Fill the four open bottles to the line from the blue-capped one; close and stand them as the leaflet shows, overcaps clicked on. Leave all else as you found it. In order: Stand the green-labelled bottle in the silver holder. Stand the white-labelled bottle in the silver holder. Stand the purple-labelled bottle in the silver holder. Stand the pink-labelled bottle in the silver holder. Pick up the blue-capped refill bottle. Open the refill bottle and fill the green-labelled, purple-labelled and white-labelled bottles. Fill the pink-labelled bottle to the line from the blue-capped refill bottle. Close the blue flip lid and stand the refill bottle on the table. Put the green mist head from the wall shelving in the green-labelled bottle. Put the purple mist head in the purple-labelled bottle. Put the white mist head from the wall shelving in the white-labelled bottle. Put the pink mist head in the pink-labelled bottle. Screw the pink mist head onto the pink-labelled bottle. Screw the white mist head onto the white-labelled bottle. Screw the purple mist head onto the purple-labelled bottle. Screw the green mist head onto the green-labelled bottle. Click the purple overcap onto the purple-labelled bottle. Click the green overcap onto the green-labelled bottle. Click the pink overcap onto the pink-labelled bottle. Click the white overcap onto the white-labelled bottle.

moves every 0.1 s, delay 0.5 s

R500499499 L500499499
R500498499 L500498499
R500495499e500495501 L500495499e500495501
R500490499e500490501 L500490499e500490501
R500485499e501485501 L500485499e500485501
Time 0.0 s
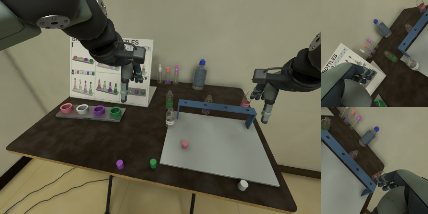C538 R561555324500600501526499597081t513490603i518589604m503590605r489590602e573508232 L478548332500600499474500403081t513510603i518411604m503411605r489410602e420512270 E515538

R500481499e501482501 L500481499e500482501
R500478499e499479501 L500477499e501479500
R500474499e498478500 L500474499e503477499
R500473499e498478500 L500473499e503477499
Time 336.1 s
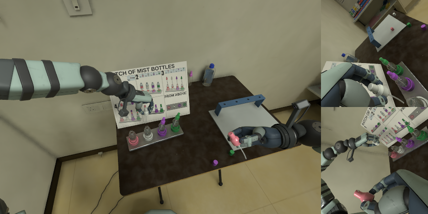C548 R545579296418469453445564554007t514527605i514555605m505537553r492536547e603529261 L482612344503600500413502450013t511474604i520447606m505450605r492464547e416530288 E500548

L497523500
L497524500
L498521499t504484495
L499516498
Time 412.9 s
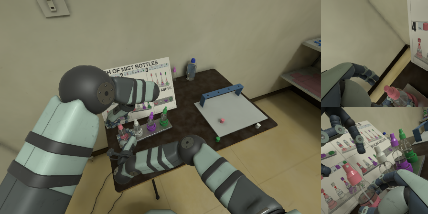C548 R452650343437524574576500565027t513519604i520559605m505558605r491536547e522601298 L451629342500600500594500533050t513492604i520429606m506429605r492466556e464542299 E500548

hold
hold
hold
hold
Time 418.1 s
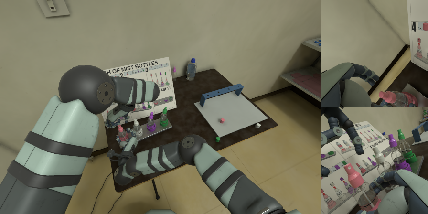C548 R452650342437524574576500565043t513511604i520567605m505567605r492534555e522601298 L451629342500600500594500533050t513492604i520429606m506429605r492466556e464542299 E500548

hold
hold
hold
hold
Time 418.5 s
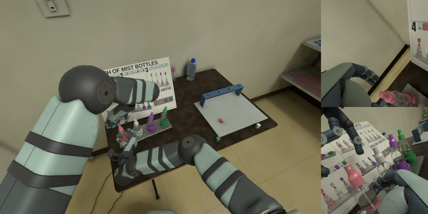C548 R452650342437524574576500565043t513511604i520567605m505567605r492534555e522601298 L451629342500600500594500533050t513492604i520429606m506429605r492466556e464542299 E500548

hold
hold
hold
hold
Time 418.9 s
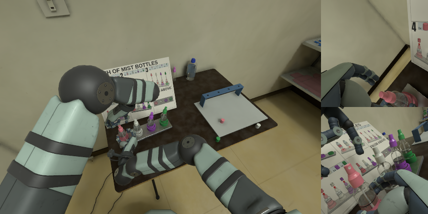C548 R452650342437524574576500565043t513511604i520567605m505567605r492534555e522601298 L451629342500600500594500533050t513492604i520429606m506429605r492466556e464542299 E500548

hold
hold
hold
hold
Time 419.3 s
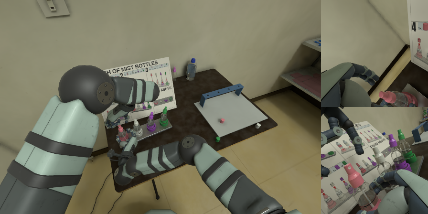C548 R452650342437524574576500565043t513511604i520567605m505567605r492534555e522601298 L451629342500600500594500533050t513492604i520429606m506429605r492466556e464542299 E500548

hold
hold
hold
hold
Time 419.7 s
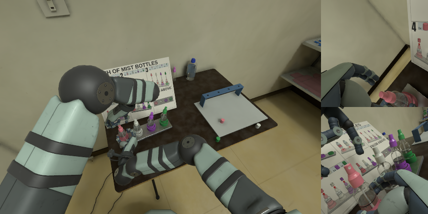C548 R452650342437524574576500565043t513511604i520567605m505567605r492534555e522601298 L451629342500600500594500533050t513492604i520429606m506429605r492466556e464542299 E500548

hold
hold
hold
hold
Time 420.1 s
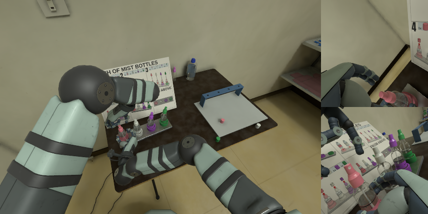C548 R452650342437524574576500565043t513511604i520567605m505567605r492534555e522601298 L451629342500600500594500533050t513492604i520429606m506429605r492466556e464542299 E500548

R500499499t500502500i500498500m500498499 L501505497t500497500i500501500m500502500
R499499500t500506500i500495500m500494499 L501511496t500494500i500505500m500506500
Rt500509500i500491500m500491500 L501513495t500491500i500508500m500509500
Rt500511500i500489500m500489500 L501512496t500489500i500510500m500511500
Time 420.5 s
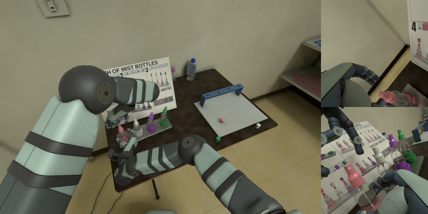C548 R452650342437524574576500565043t513511604i520567605m505567605r492534555e522601298 L451629342500600500594500533050t513492604i520429606m506429605r492466556e464542299 E500548

Rt500501500i499500500m500501500 L500510496t500489500i500511500m500511500
Rt500509498i499499499m500499498r500500499 L500509497t500490500i500511500m500511500
Rt502520495i499495498m500495497r500500497 L500507498t500492500i500506500m500506500
Rt502523493i499491498m500491497 L501505499t500501500i500504500
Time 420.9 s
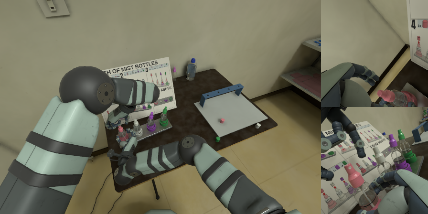C548 R452650342437524574576500565036t513514604i520564605m505563605r492534555e522601298 L451632341500600500594500533044t513489604i520432606m506433605r492466556e464544300 E500548

Ri499491498 Lt501495498i500503498m499502498r500500499
Rt503524492i499488497m499487496r500500498 Lt502485495i499508497m499506497r500500498
Rt502523493i499487497r500500498 Lt503475490i499511496m499510495r500500497
Rr500500498 Lt502477491
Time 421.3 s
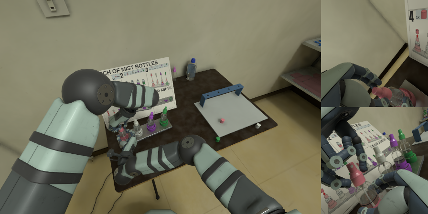C548 R452650342437524574576500565030t513517604i520560605m505560605r492534555e522601298 L451636340500600500594500533021t513478605i520444606m506445606r492466556e463546301 E500548

Rt503524492i498489497r500500498 Lt502477491i498512496m500510496r500500498
Lt502478492r500500498
Rt503525492m500489497r500501498 Lr500500498
Lr500500498
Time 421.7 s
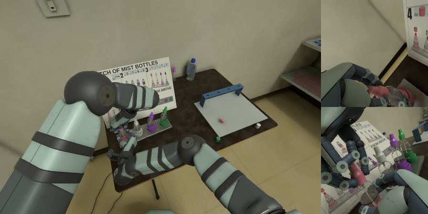C548 R452650342437524574576500565027t513520604i520559605m505560604r492534552e522601298 L452638340500600500594500533016t513476604i520447605m505448604r492466555e463547301 E500548

hold
Lr500500498
Rr500501499
hold
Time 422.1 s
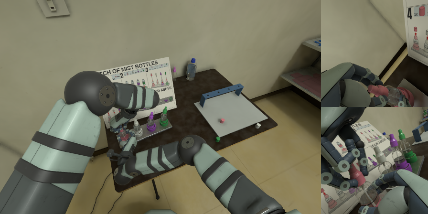C548 R452650342437524574576500565027t513519604i519558605m505559604r492534549e522601298 L451638340500600500594500533014t513475604i520448605m505449604r492466552e463547301 E500548

Lr500499499
hold
hold
Lr500499499
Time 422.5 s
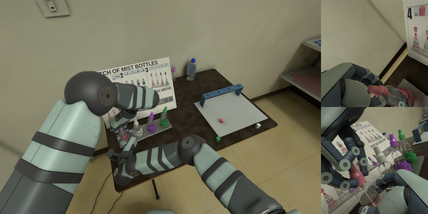C548 R452650342437524574576500565027t513519604i519558605m505559605r492535548e522601298 L451638340500600500594500533014t513475604i520448605m505449604r492466550e463547301 E500548

hold
L500499498500503500500
L500499499500521500500t502480493i498511497m500509496r500499499
L500499499500541500500t502481493i498510497m500508496
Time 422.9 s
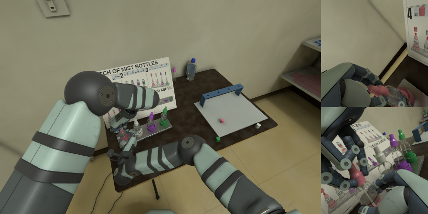C548 R452650342437524574576500565027t513519604i519558605m505559605r492536547e522601298 L451638340500600500594500533014t513475604i520448605m505449604r492465548e463547301 E500548

L501500499500550501500t501482494
L501500499500552501500
L501500499500551500500t501483494i498509497m499507497
L500500499500551500500
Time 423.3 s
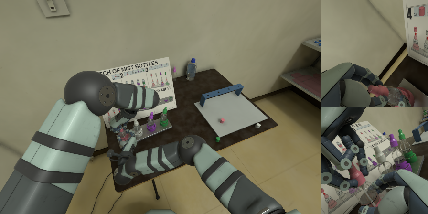C548 R452650342437524574576500565027t513519604i519558605m505559605r492536547e522601298 L451638340500600500595500531014t513475604i520448605m505449604r492465547e463546301 E500548

L500500499500551500500
L500500499500551500500
L500501499500551501500
L500501499500551501500
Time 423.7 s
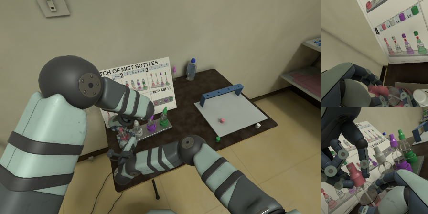C548 R452650342437524574576500565027t513519604i519558605m505559605r492536547e522601298 L451638340499600499594500465014t513475604i520448605m505449604r492464547e460535296 E500548

L500501498500551501500t500484495
L500499500500483500500
L500499500500461499500
hold
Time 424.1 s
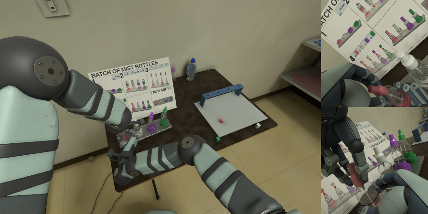C548 R452650342437524574576500565027t513519604i519558605m505559605r492536547e522601298 L452638340500600500543500410014t513475604i519447605m504449604r492464547e449527293 E500548

hold
hold
hold
hold
